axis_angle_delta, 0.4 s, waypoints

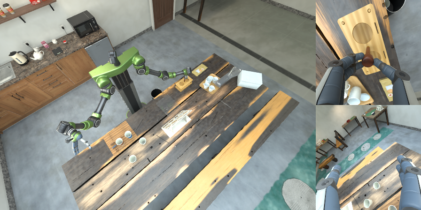R 578 -655 825, 84 -20 -51, -42 -83 -37, 126, tips 0 -75 146, 12 74 147, -12 74 147. L 285 827 207, 0 0 -100, -90 44 0, 19, tips 0 19 145, 12 -18 146, -12 -17 146. Base. Camera 1106 -255 1850, -39 25 -89, 63 77 -6

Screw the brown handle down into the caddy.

right position: 0.0 -0.1 0.0; rotation: 0.98 0.19 0.00 0.1; thumb: 0.0 0.0 0.0; index: 0.0 0.0 0.0; middle: 0.0 0.0 0.0
left position: 0.0 -0.1 -0.9; rotation: 0.26 0.07 -0.96 1.5; gripper: 0.3; thumb: 0.0 -1.7 -0.7; index: 0.0 1.5 -0.5; middle: 0.0 1.4 -0.5
base: 0.0 0.0 0.0
